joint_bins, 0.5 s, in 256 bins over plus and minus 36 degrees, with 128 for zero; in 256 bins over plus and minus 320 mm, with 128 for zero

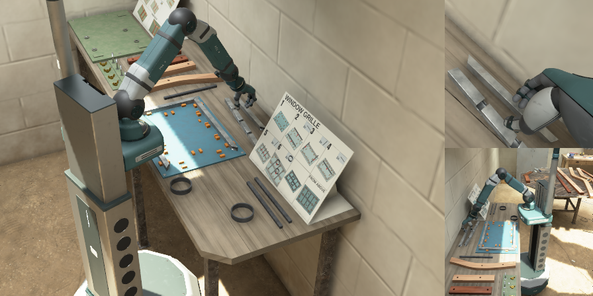R joints -1 41 107 -1 12, 635 34 50, -6 13 -99, 99 -15 -8, 27, tips 15 24 125, 21 69 125, 6 64 120. Torso joints 688. Base. Camera -839 -1518 1431, 53 60 -60, 75 -66 0

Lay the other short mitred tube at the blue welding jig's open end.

129 124 123 120 160 81 128 128 128 128 128 128 127 129 129 128 128 128 128
